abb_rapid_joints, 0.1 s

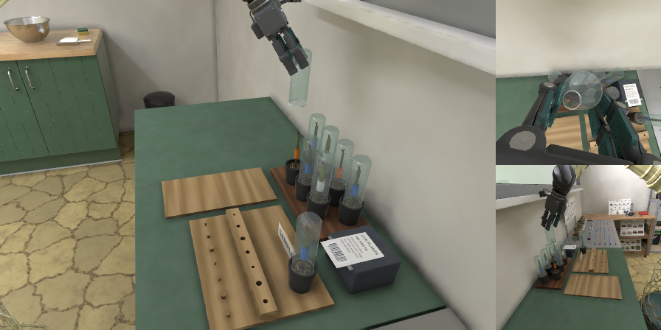R joints 134 28 34 92 -85 -70 -73, 879 -331 391, 30 -47 -83, -84 -53 -1, 45. Torso joints 719. Base. Camera 133 -760 644, 66 51 -55, 62 -79 1
MoveAbsJ [133.8,28.2,34.0,91.9,-85.2,-69.8,-73.1], vmax, fine, tool0;
g_MoveTo 44.8;
Set_torso [719.2];
Set_base [0.0,0.0,0.0];

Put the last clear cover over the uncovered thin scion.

MoveAbsJ [131.6,27.8,33.3,91.0,-86.7,-68.0,-72.2], vmax, fine, tool0;
g_MoveTo 44.0;
Set_torso [718.4];
Set_base [-0.1,0.0,0.0];
